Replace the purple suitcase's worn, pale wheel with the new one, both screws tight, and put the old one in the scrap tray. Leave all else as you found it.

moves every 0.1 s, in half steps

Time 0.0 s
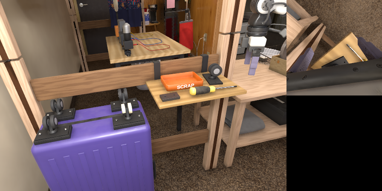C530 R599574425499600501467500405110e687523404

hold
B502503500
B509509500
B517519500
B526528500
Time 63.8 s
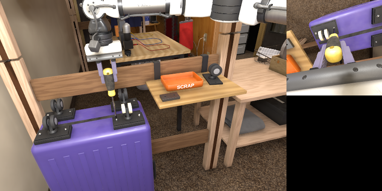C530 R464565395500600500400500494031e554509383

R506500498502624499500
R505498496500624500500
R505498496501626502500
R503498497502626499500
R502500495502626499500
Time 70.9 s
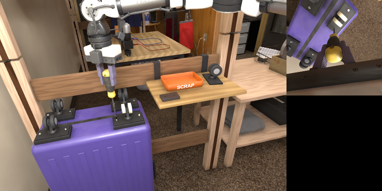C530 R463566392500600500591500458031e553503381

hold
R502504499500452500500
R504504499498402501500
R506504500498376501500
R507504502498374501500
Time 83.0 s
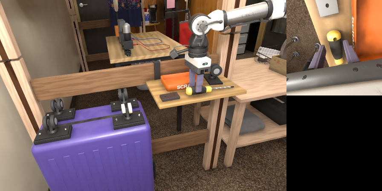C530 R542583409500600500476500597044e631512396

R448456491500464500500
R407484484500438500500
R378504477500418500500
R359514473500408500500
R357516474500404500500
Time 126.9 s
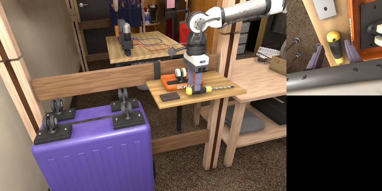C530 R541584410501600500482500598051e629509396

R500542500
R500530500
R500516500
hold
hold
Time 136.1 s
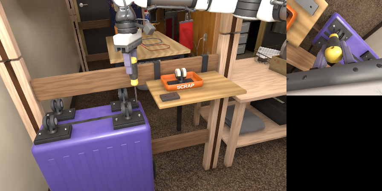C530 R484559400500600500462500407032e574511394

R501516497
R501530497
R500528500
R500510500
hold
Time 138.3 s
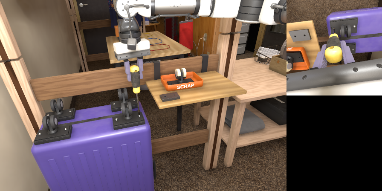C530 R486567400500600500403500477032e576513395

R506504500500624500500
R506504498502622499500
R506504498500622500500
R505504496499622498500e503502501
R503504497499622498500
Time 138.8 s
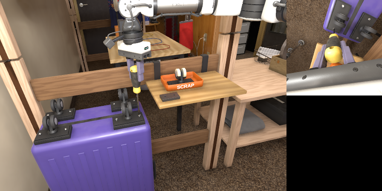C530 R487567400499600500434500575032e578512395

R502504495501622497500
R502504493502624499500
R500504494502624499500
R498504494500622500500
R498504494499622498500
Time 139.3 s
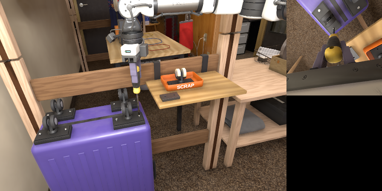C530 R487567398500600500535500594032e578510395

R496504495500622500500
R497504497500622500500
R495504498500622500500e493500498
R495504498499622498500
R496504499499622498500
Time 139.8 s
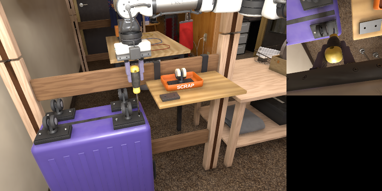C530 R486567398500600500599500514032e577509394

R496504499500624500500
R494504502500624500500
R494504502499622498500
R495504504499622498500
R497502503502614499500
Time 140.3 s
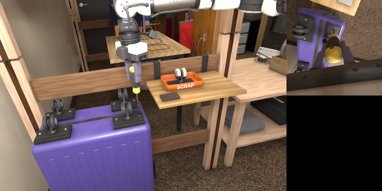C530 R485567398500600500559500419032e576506394

R499500503500576500500
R500496500500522500500
R501492497500456500500
R502492495500406500500
R503496497497380499500
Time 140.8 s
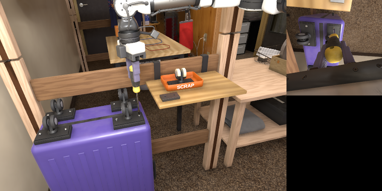C530 R485566398500600500558500419032e576505393

R503498497497376499500
R503498497498376501500
R506498498501374502500e508516506
R506500500500374500500
R506500500500374500500
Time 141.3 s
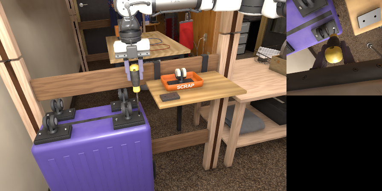C530 R486566397500600500599500515032e577508394

R505500502498374501500
R504498505498374501500
R504500505498376501500
R501500504500376500500
R501500504500374500500
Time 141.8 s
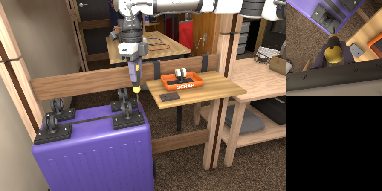C530 R487566398500600500532500595032e578510395

R500498506498374501500
R500500506498374501500
R498500507498374501500
R497500503500374500500
R495500504500374500500
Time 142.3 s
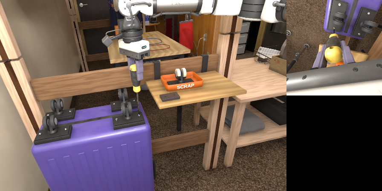C530 R487566400500600500429500571032e578512395

R494500502500374500500
R494500502498374501500
R496500499498374501500
R496500499500384500500
R496504499500424500500
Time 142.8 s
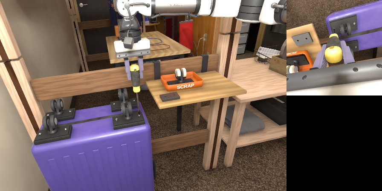C530 R486566400500600500404500471032e576513395

R498510501500468500500
hold
R500504500
hold
hold
R503504501500550500500
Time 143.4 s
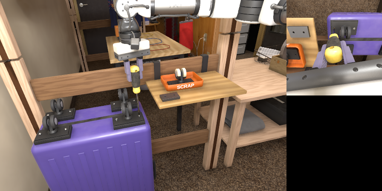C530 R485567400500600500409500457032e576514395

R504504501502598499500
R506504500502624499500e505502502
R506504500502626499500
R506504498500628500500
R505504496500628500500
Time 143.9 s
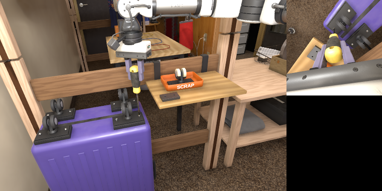C530 R487567400500600500409500541032e577513395

R505504496502628499500
R502504495500628500500
R502504495500628500500
R500504494500628500500
R500504494500628500500
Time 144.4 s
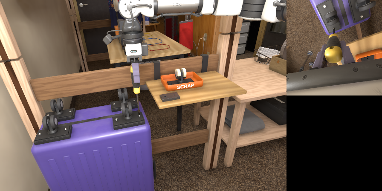C530 R487567399500600500496500600032e578511395

R498504494500628500500e496502499
R496504495500628500500
R496504495500628500500
R495504498500628500500
R495504498500628500500
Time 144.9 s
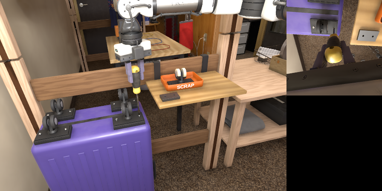C530 R486567398500600500592500539032e577510395

R494504500500628500500
R494504500500628500500
R494504502500626500500
R494504502502626499500
R497504503502628499500
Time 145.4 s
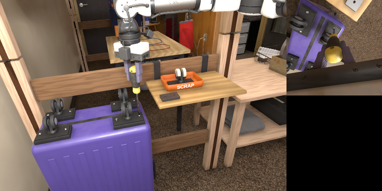C530 R485567398500600500577500436032e576508394

R497504503502620499500
R499500504500578500500
R501496502500526500500
R502494499500460500500e501506502
R503492497500408500500
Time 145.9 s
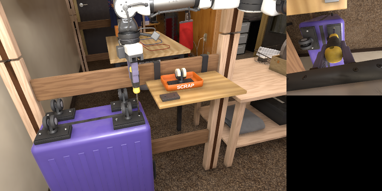C530 R485567398500600500534500406032e575506394

R502496495498380501500
R503498497498374501500
R505500496498374501500
R506500498500374500500
R506500500500374500500
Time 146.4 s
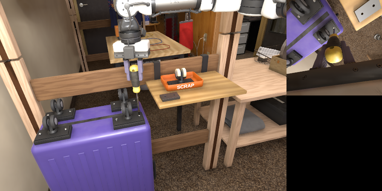C530 R486566398500600500598500482032e577509394

R504498501500376500500
R505498502498376501500
R503500503498374501500
R504500505498374501500
R504500505500374500500
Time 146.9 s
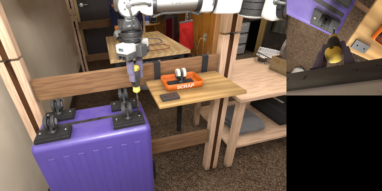C530 R487566398500600500552500586032e578510395

R502500506500374500500
R499500504500374500500
R498500505498374501500
R498498505498374501500
R498498505498376501500
